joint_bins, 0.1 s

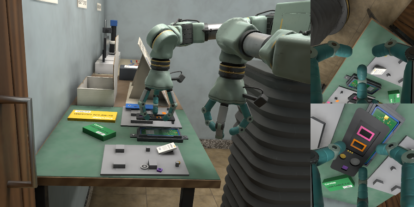R joints 82 12 -89 87 -133 108 131, 507 2 936, 1 0 -100, 1 100 0, 55, tips 0 -39 147, 28 18 146, -29 18 146. L joints 80 52 -84 134 -133 113 107, 359 215 965, 0 0 -100, 47 88 0, 36, tips 0 26 133, 22 -13 133, -22 -13 133. Torso joints 409. Base. Camera 599 846 1235, -10 -95 -29, -99 8 7

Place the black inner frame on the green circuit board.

126 125 128 128 127 127 131 73 128 128 128 128 128 128 128 128 128 128 128 128 128 128 128 128 64 128 128 128 128 128 128 128 128 128 128 128 128 128
